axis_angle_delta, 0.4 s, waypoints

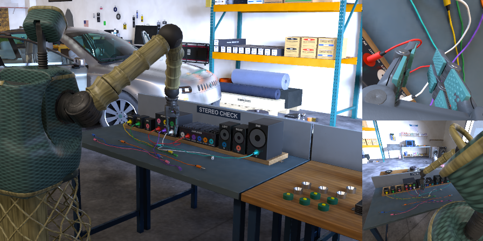R 751 -234 101, 0 0 -100, -61 79 0, 30. Camera -1292 -1556 711, 83 51 -22, 53 -85 1

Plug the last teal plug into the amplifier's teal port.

position: -1.7 2.1 -2.3; rotation: 0.01 0.01 1.00 25.6
